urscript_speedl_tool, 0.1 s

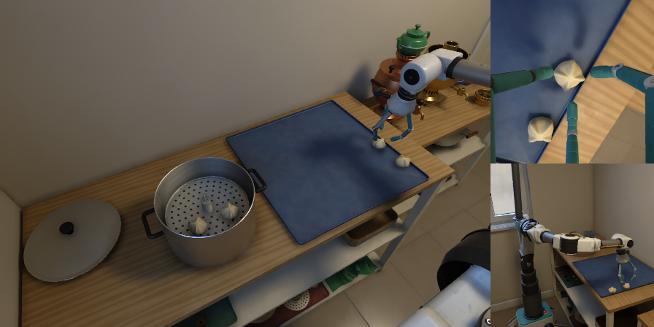R 479 735 827, 0 98 20, 89 -9 44, 55, tips 0 -34 199, 29 17 199, -29 17 199. Base. Camera 799, -3 72 69, 100 4 0

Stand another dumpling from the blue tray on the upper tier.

speedl(in_tool([0.004, 0.000, 0.084, 0.18, -0.19, 0.02]), a=5)
rq_move(175)
set_thumb([0.000, 0.000, 0.000])
set_index([0.000, 0.000, 0.000])
set_middle([0.000, 0.000, 0.000])
set_base([0.000, 0.000, 0.00])
